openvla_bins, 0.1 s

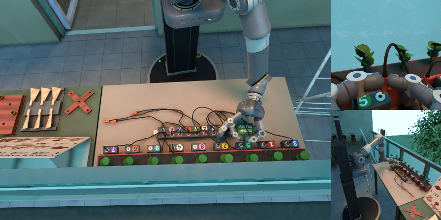R 318 125 884, -32 92 -20, -94 -29 17, 3, tips 0 -15 158, 30 94 176, 0 11 161, -30 95 176. Base. Camera 1009, -7 -41 -91

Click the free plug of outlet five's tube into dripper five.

128 130 128 128 128 128 0 128 128 128 128 128 128 128 128 128 128 128 128 128 128 128
